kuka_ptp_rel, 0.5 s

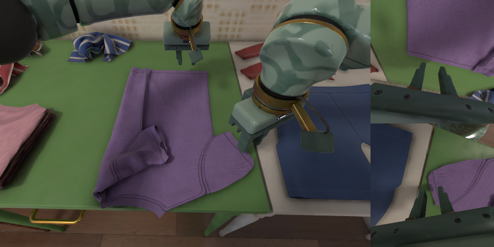R joints 128 39 -98 129 -109 102 -152, 432 -133 849, 0 -1 -100, -47 88 -1, 25. L joints 124 2 -105 61 -115 85 -144, 712 -4 862, 40 -1 -92, 0 100 0, 29. Torso joints 132. Base. Head 0 52. Camera 245 0 1153, 61 0 -79, 0 -100 0

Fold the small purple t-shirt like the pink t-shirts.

R: PTP_REL {A1 -2.49, A2 -0.70, A3 -1.37, A4 0.84, A5 -2.55, A6 -1.97, A7 2.48}
L: PTP_REL {A1 -3.55, A2 -9.40, A3 -1.12, A4 -8.29, A5 -2.10, A6 -2.53, A7 3.75}
L: GRIP(25.9)
